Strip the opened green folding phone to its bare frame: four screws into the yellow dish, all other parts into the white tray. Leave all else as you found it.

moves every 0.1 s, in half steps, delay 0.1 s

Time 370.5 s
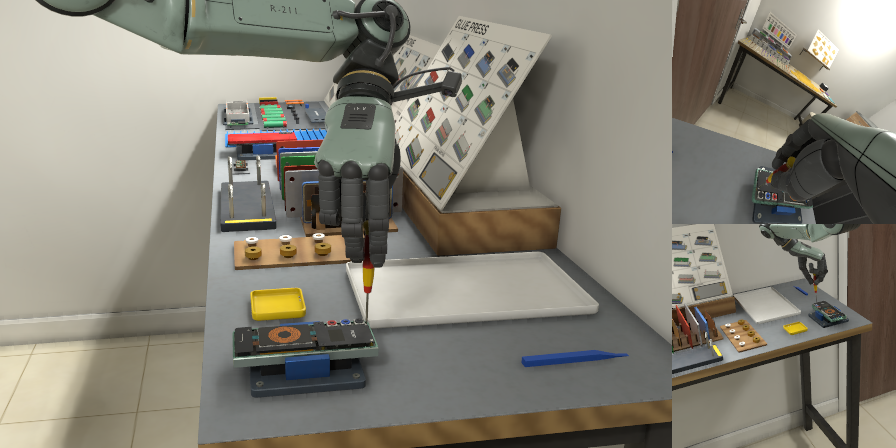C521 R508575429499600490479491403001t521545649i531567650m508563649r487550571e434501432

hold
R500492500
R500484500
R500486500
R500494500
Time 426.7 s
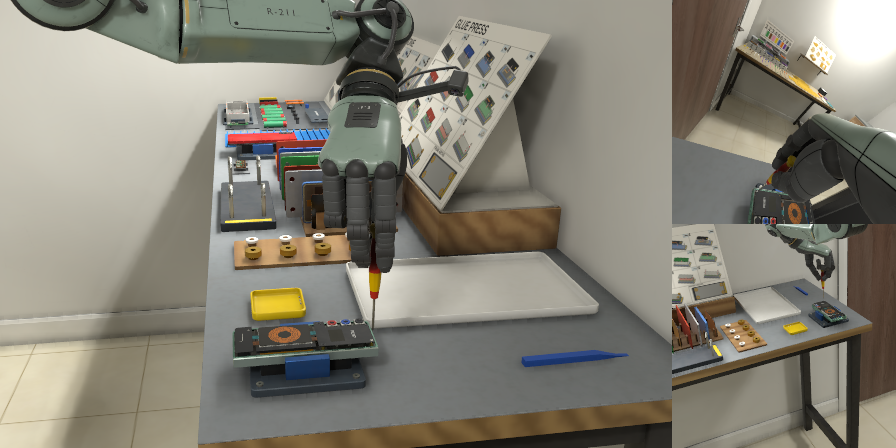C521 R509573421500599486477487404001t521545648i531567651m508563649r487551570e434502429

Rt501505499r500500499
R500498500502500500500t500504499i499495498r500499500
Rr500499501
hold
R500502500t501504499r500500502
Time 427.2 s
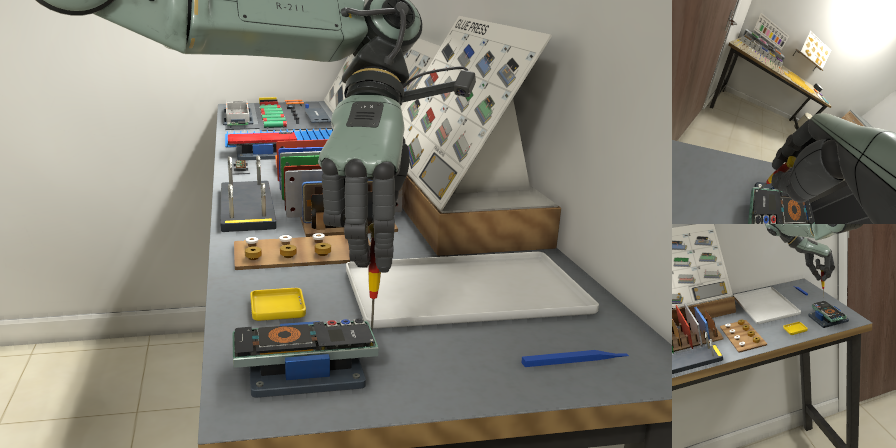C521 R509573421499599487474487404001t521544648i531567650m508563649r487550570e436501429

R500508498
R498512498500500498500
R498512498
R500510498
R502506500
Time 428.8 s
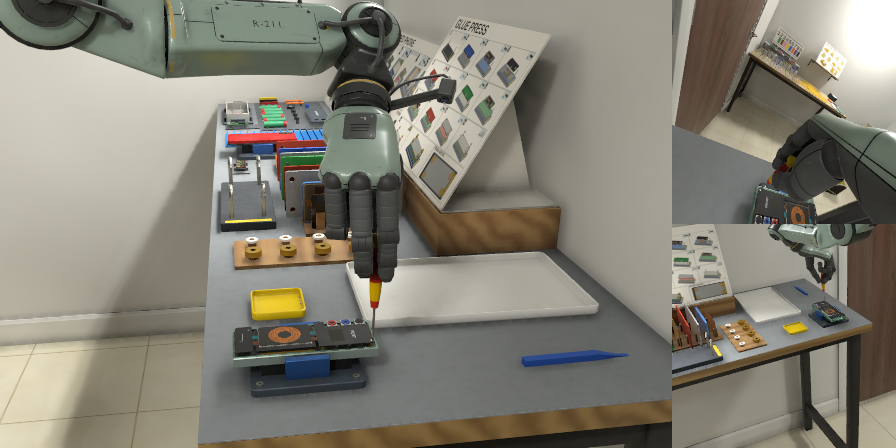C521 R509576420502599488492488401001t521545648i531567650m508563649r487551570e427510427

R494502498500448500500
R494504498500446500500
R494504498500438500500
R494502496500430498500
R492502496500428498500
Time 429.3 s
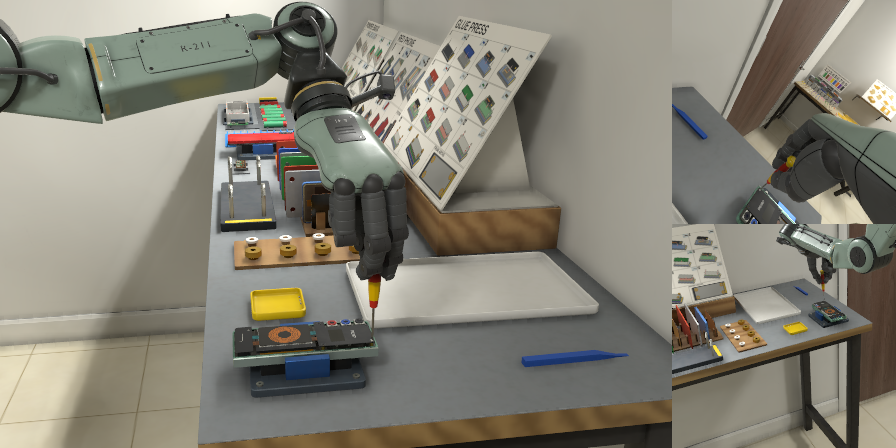C521 R509576420507599491541488410001t523545648i531567651m507561649r487551570e408525419

R494504496500430498500
R496504496500434498500
R496504494500436500500
R496504494500438500500
R498504496502444500500
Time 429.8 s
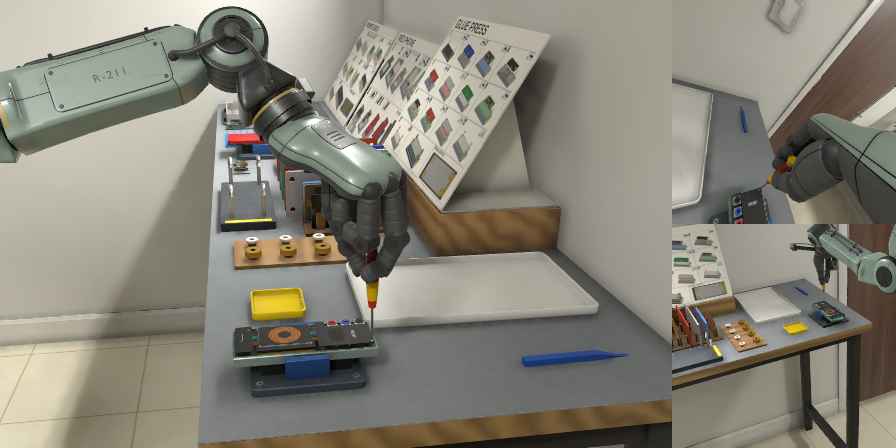C521 R508576419512599497587488453001t522545648i531567651m508562649r487551570e391534408

R498504496502446500500
R498504496500446500500
R498504496500448498500
R500504494502448500500
R500504494502448500500
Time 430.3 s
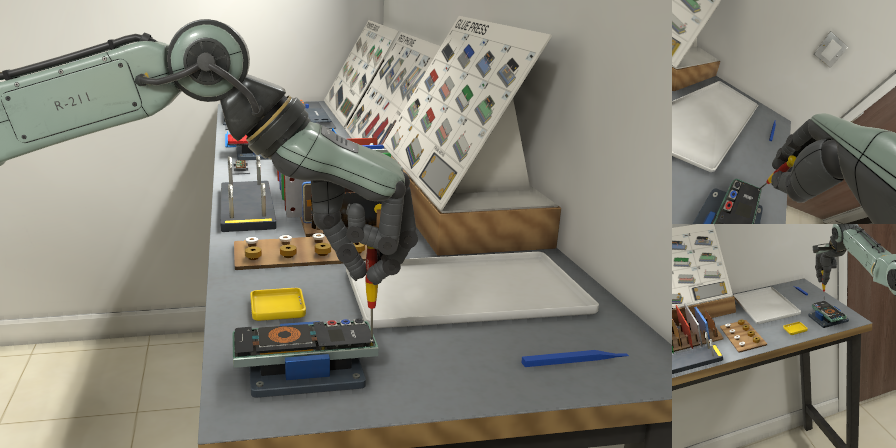C521 R508576419512599503599488502001t522545648i531567651m508563649r487551570e386536403

R500504496502446500500
R500504496502444500500
R502504496500442500500
R504504496500438502500
R504504496502436502500
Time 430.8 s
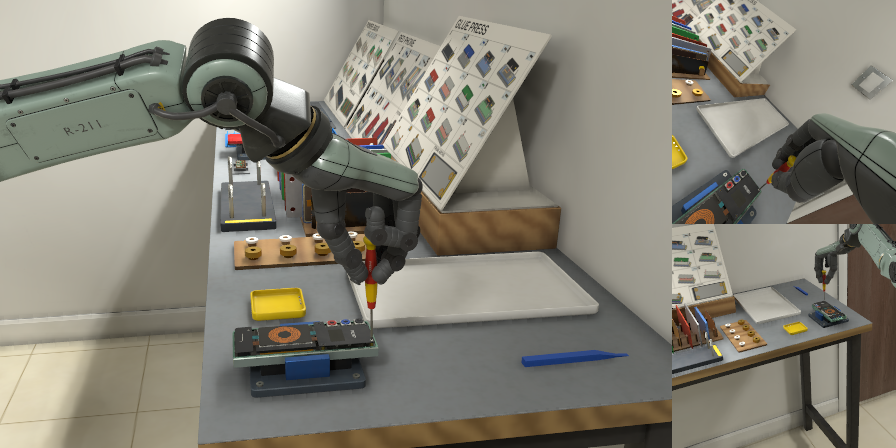C521 R508576418510599509585487551001t522545648i531567651m508563649r487551570e394533398

R504504496502434502500
R504504496500432502500
R504504498500432502500
R504504498500440500500
R504504500500448500500
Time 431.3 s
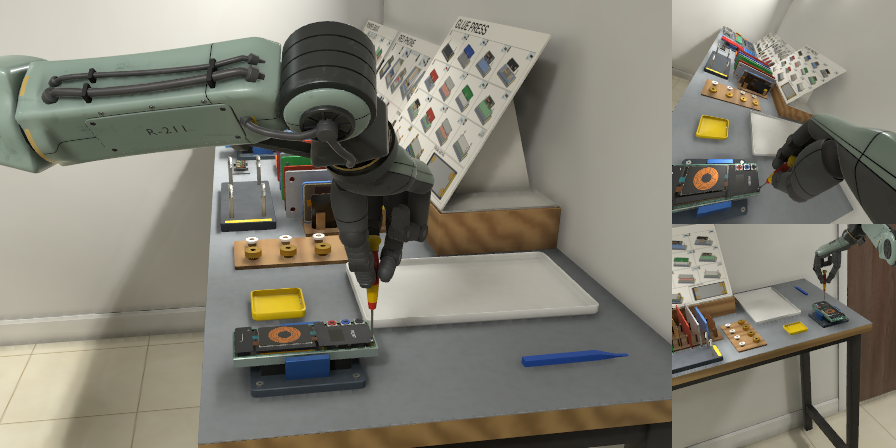C521 R509576417502599512539488591001t521545648i531567651m508563649r487551570e415523392

R502502500500452502500
R502502500500454502500
R502504500500458502500
R502502500500466502500
R502502502500474500500
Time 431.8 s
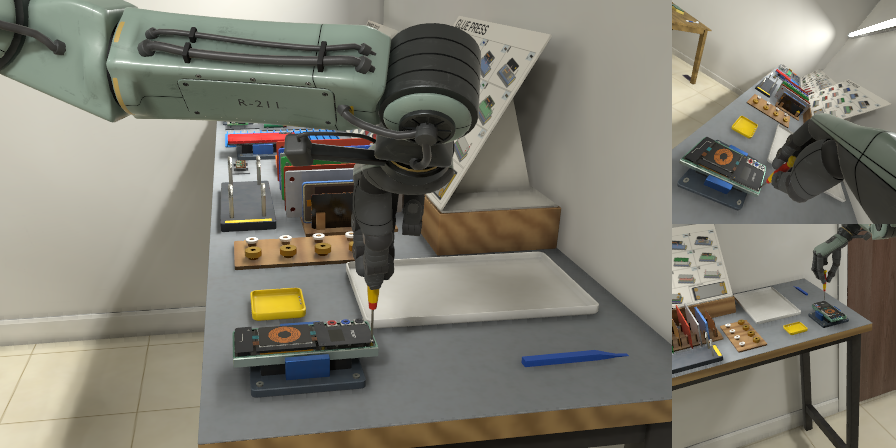C521 R509576417496599512495488599001t521545648i531567651m508563649r487551570e434507391

R502502502500478500500
R502502502498478500500
R500502502498486500500
R500502500t500503499i499494498
R500498498500506500500r500499501
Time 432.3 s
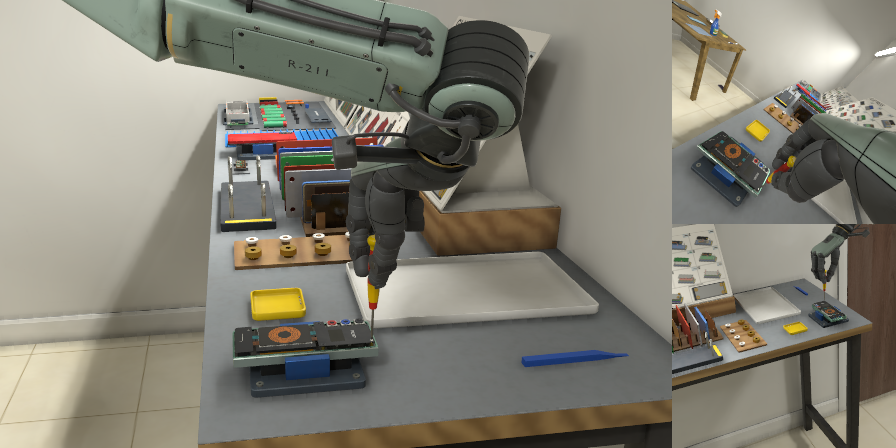C521 R510576417494599511475488596001t521545648i531567651m508563649r487551570e446494391

R500492498500512500500t500504499
R498490500500520500500t501505499
R498492500500530500500t500504499
R496498500500534500500
R496498500500536500500t501505499
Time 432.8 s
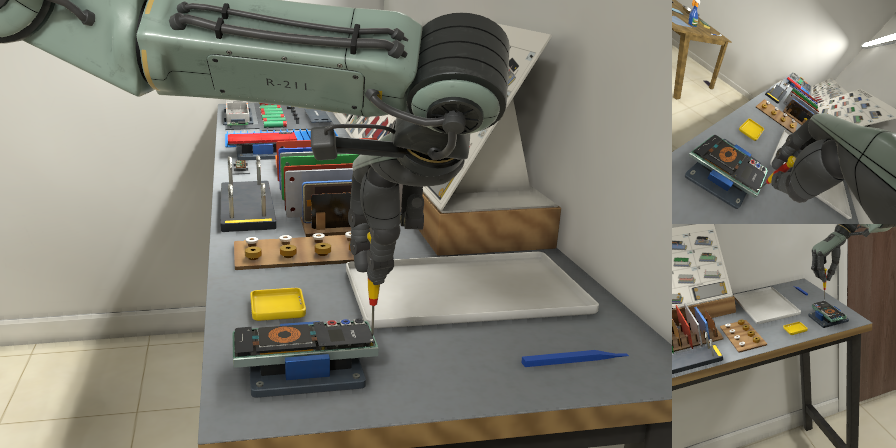C521 R510574417495599512490488599001t521545648i531567650m508563649r487550571e437505391

R496498502502536500500i498494498r500500499
R496496500502536498500r500501499
R496496500500544500500
R496496502500554500500
R494496502500558500500
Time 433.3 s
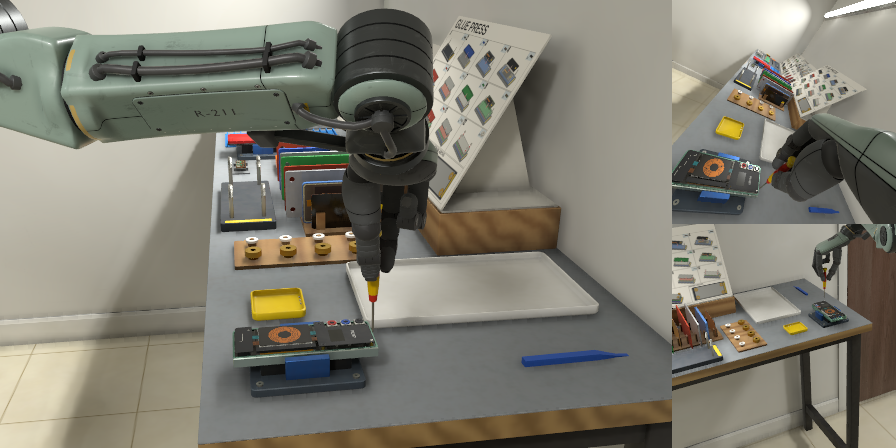C521 R509573417500599513526488596001t521545649i531567651m508563649r487551570e421519391

R494496504500558498500
R496498504500560498500
R496500504500562500500
R496502504500564500500
R498502504498562498500
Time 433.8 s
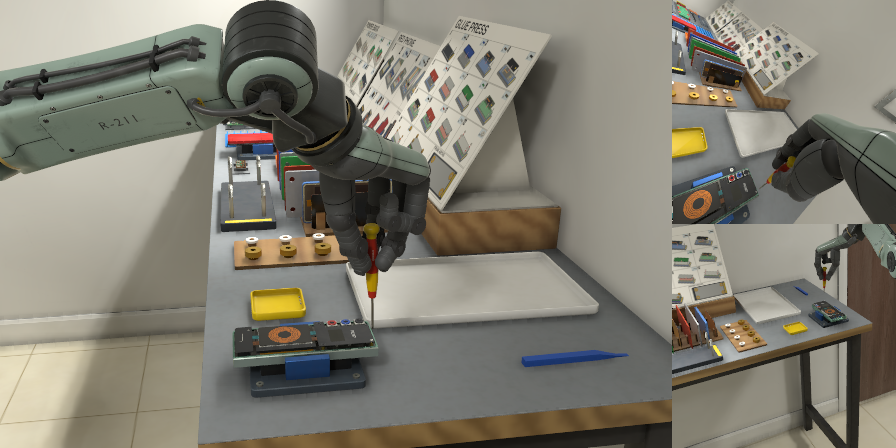C521 R508572417506599511574488566001t521545649i531567651m508563649r487551570e400531396

R498500504498558498500
R498500506498554498500
R498502506498552500500
R500502504498552500500
R500500504498554500500
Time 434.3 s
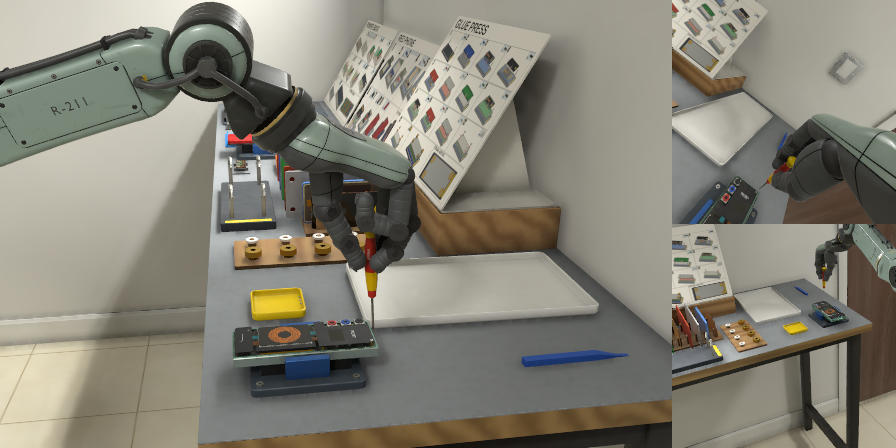C521 R507572418511599506598488517001t521545649i531567651m508563649r487551570e388535401

R500500506498554500500
R500502506498554500500
R502502506498554500500
R502502504498556500500
R504500504498560502500
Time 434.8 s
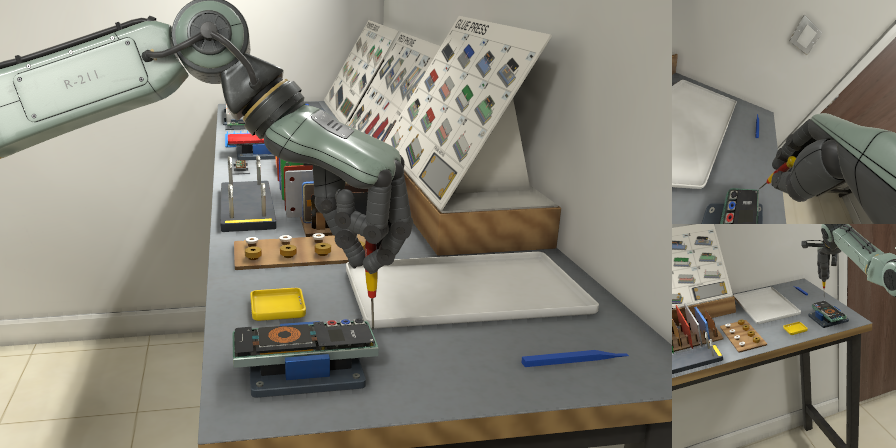C521 R507572419513599499593488466001t521545649i531567651m508563649r487551570e388535406

R504502506500564502500
R504500506498566502500
R504500506498568502500
R504500504498570502500
R504500504500570502500
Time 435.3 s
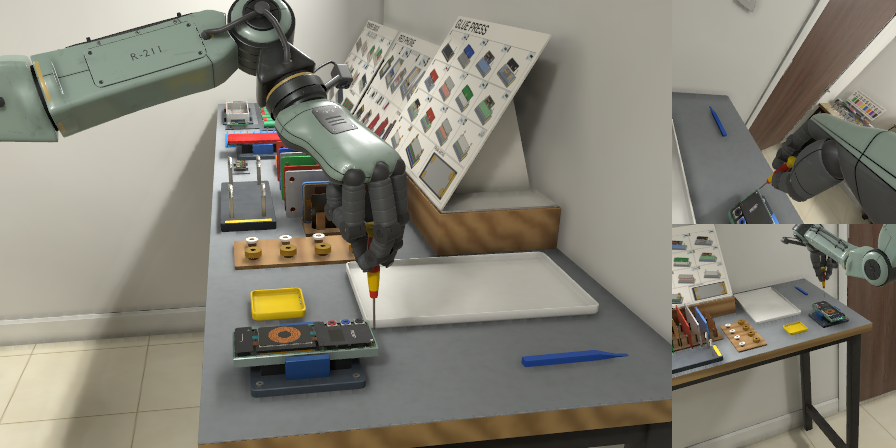C521 R508572420511599493557488419001t521545649i531567651m508563649r487551570e401529416

R506500504500564502500
R504498502500554504500
R504498500500550504500
R504498500500550502500
R504500502500546502500
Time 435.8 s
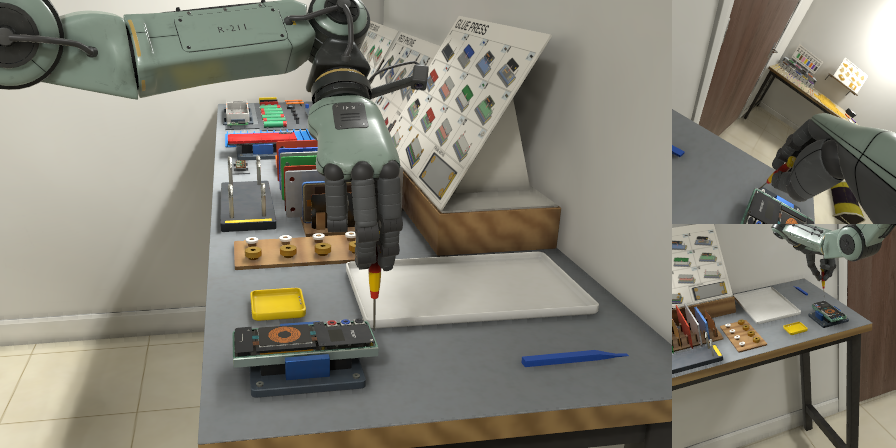C521 R509573420505599488503488401001t521545649i531567651m508563649r487551570e422515425

R502502500500538502500
R500502500500526502500
R500500500
hold
Rt501504499i499494498
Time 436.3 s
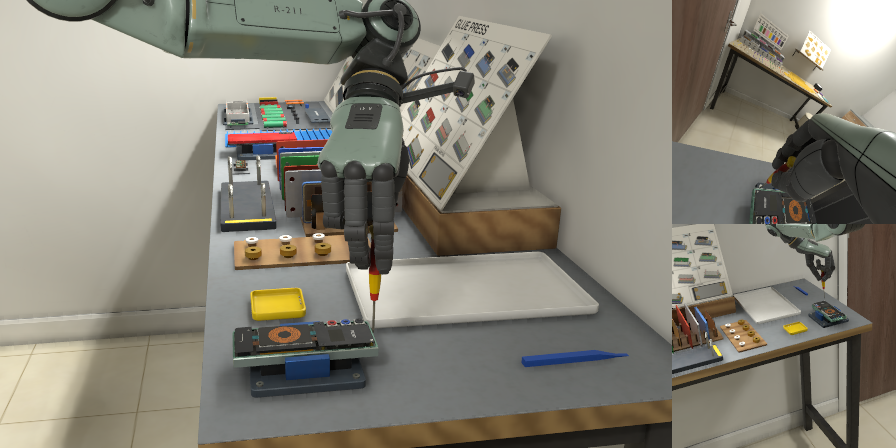C521 R510573420500599487474487404001t521545649i531567651m508563649r487551570e435502429

Rr500499501
hold
Rr500499502
R500502500502500500500
R498504498504500500500
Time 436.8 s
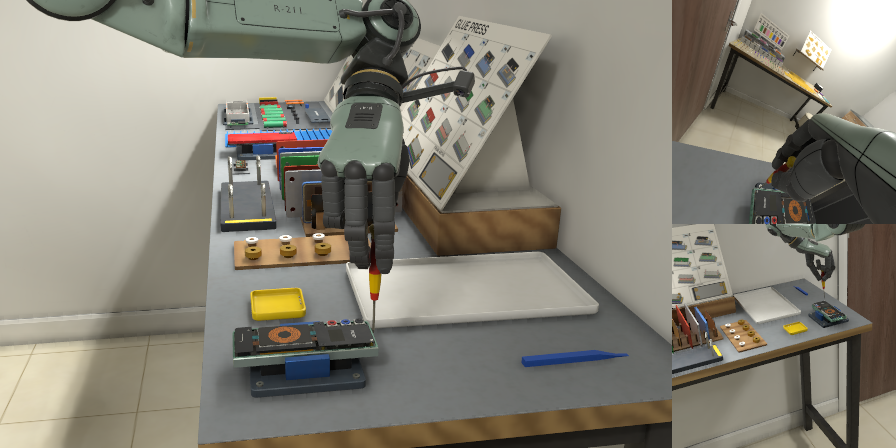C521 R509573420500599487474488404001t521545649i531567651m508563650r487550571e435502428

R498506498504500500500
R500508500
R502510500
R500510500
R500506500
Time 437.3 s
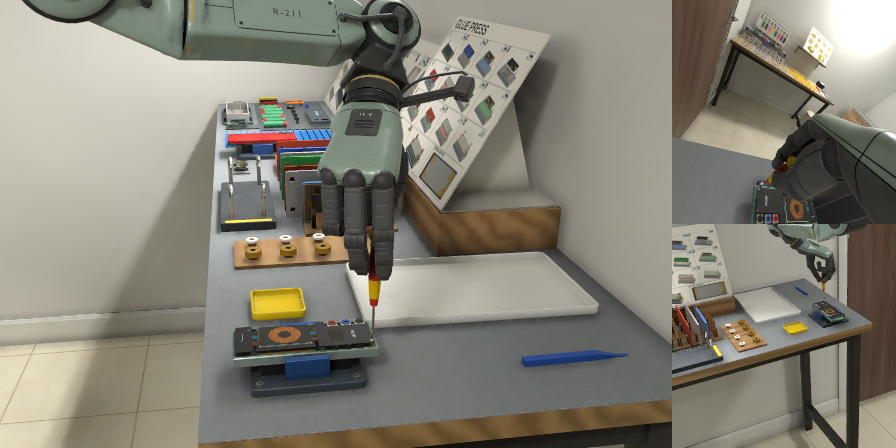C521 R509575420500599489474490404001t521545649i531567651m508563650r487550572e435502428

hold
Rt501505499
Ri498494498m500499500r500500499
Rt501506498r500501498
hold
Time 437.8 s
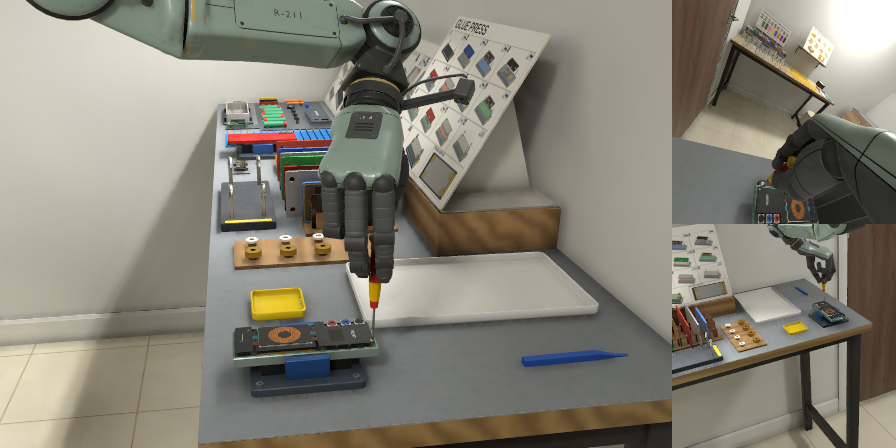C521 R509576420500599489474490404001t521545649i531567651m508563649r487550572e435502428

Rt502506498
R498504500500492500500
R498504502500476500500
R496502502500464500500
R494504500500456500500
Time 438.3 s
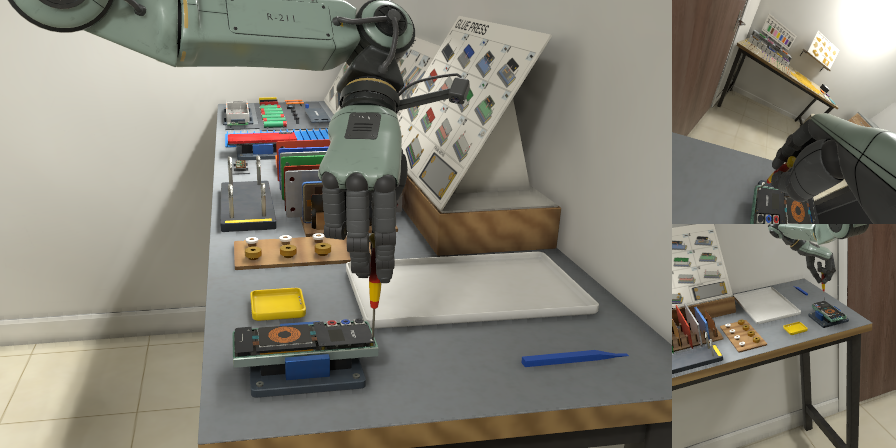C521 R510576420501599490482490402001t522545648i531567651m507562649r487551570e431506427

R494504498500448500500
R496504498500446500500
R496504498500444500500
R494504498500436498500
R492504496500426498500
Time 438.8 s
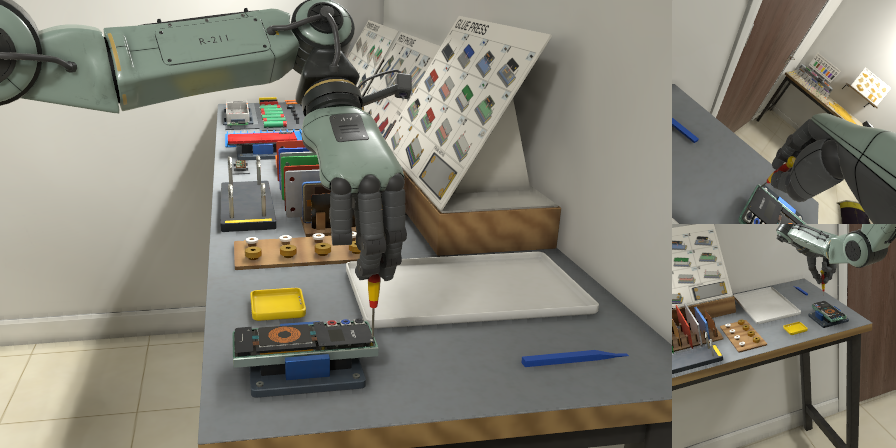C521 R509576420505600491529490405001t522545649i531567651m507562649r487551570e413522421

R492504496500424500500
R494504494500428500500
R498504494500432498500
R498504494500434498500
R498504496500440500500
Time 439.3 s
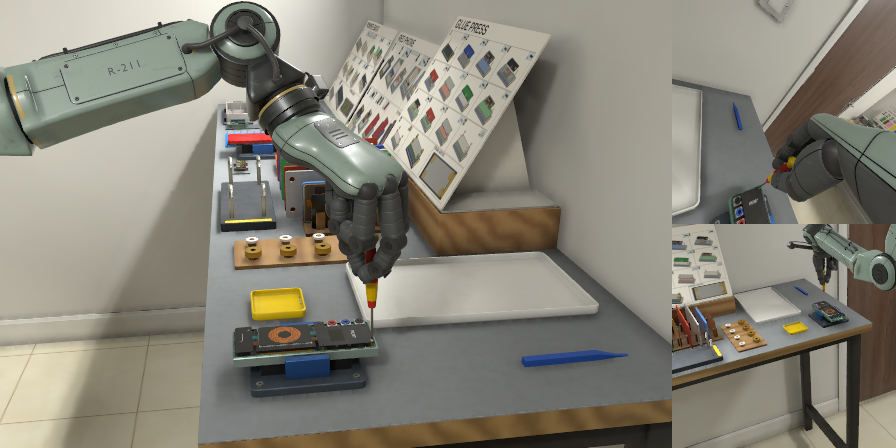C521 R508576419509599496582490444001t522545649i531567651m507562649r487551570e393533410

R498504496502444500500
R498504494502444500500
R498504494502446500500
R500504494502446500500t500506498m501501500r500500499
R500504494500446500500
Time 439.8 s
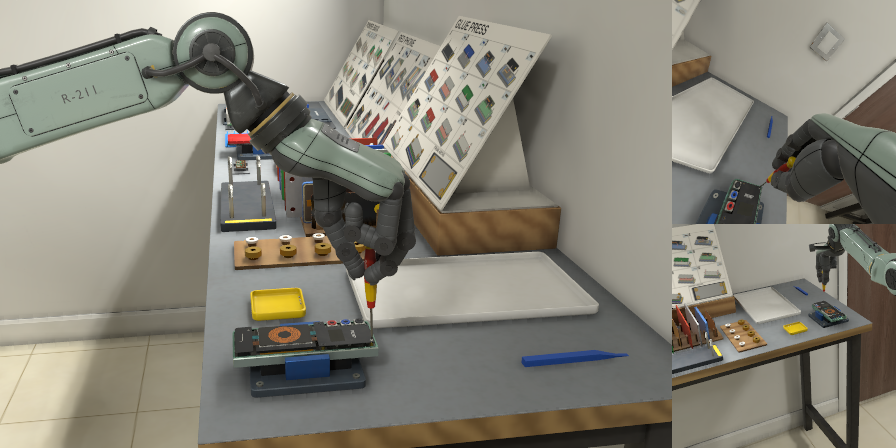C521 R507576419510600502599491495001t522545649i531567651m507562649r487551570e387535404

R502504496500446498500
R502504496502446500500
R502504496502442500500
R502504496500440500500
R504504494500438500500
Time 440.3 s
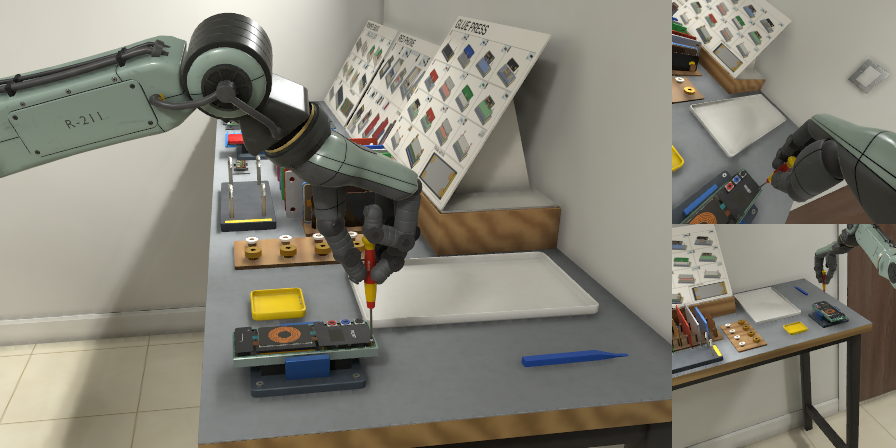C521 R508576418508599507588490545001t522545648i531567651m508563649r487551569e393534399

R504504496500436502500
R504502496500432502500
R504504496502428502500
R506504498502432502500
R506502498500442502500
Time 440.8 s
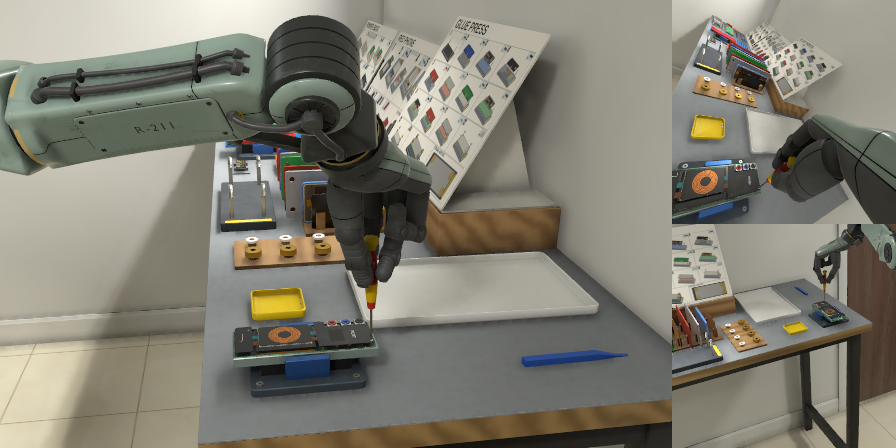C521 R508576417503599510545490589001t522545648i531567651m508563649r487551569e413525393

R504504498500448502500
R502504500500450500500
R502502500500454500500
R502502500498460502500
R504504500498466502500
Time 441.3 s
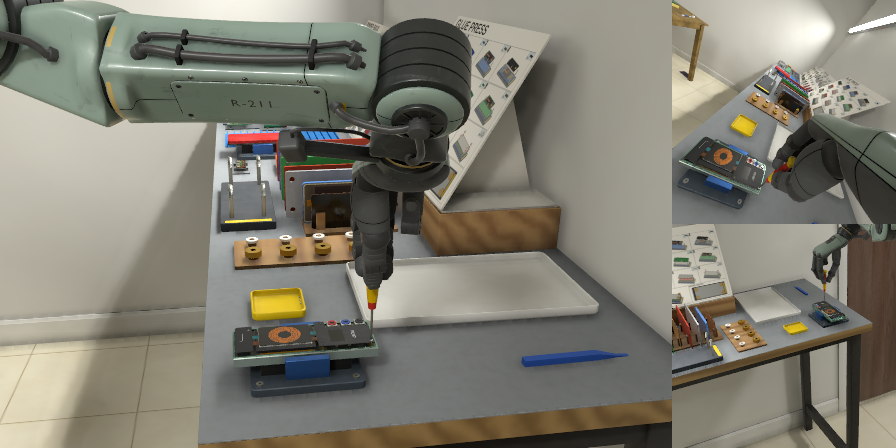C521 R509576417498599511497489599001t522545648i531567651m508563649r487551569e433509391

R504502502500470500500
R500502502500478500500
hold
R500498500500502500500
R500492500500512500500
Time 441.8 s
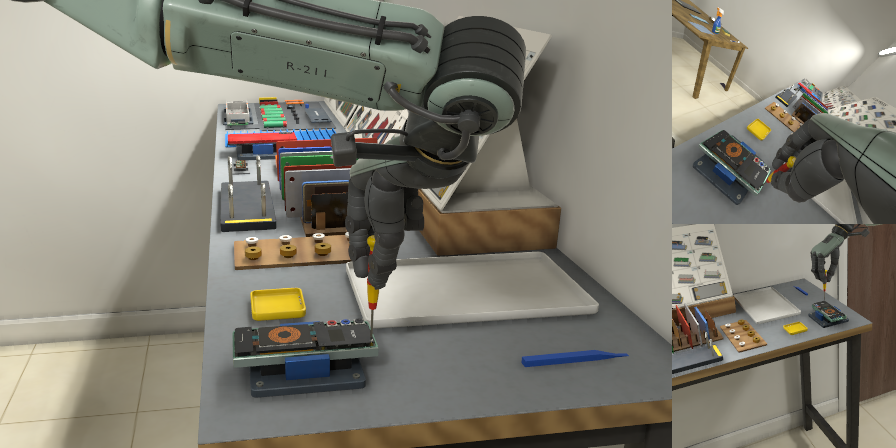C521 R510576417495599509474490596001t522545648i531567651m508563649r487551569e444496392

R498490500500524500500t500504499
R496492500498534500500i499494498r500500501
R496496500500538500500
R498496500500540500500t500506499
R496496500500540500500i498494498
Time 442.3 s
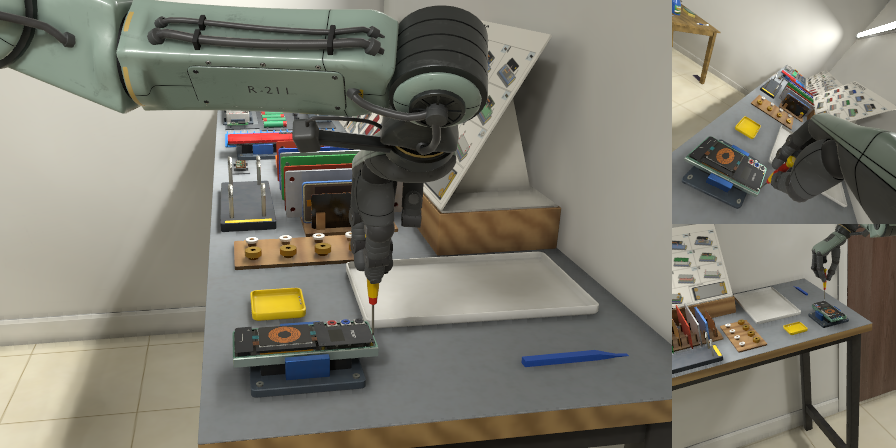C521 R509574417497599510498490599001t522544648i532567651m508563649r487551570e432510391

R496498500500544498500
R496498500500554498500t501506498r500500499
R494496502500562500500i498493498
R494494502502564500500
R496498502500564498500
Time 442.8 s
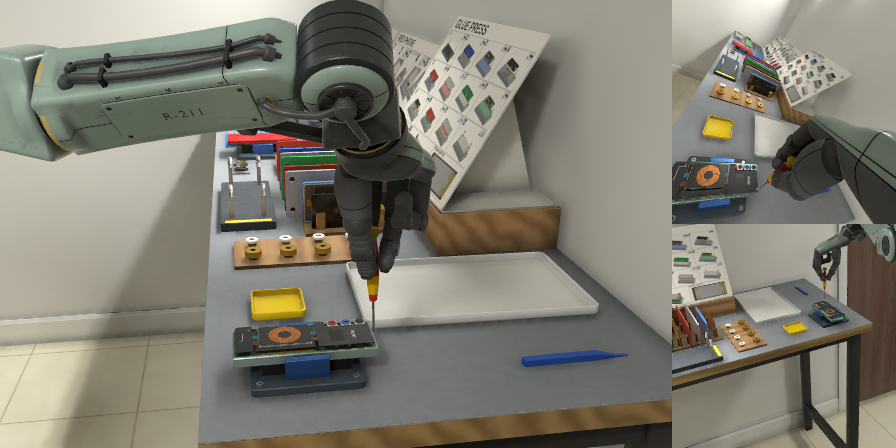C521 R508573417502600510544491589001t522545649i531567651m508563649r487551569e414524393

R496500504500566498500
R496500506500566500500
R496500504498564500500
R498502504498558498500
R498502506498556498500
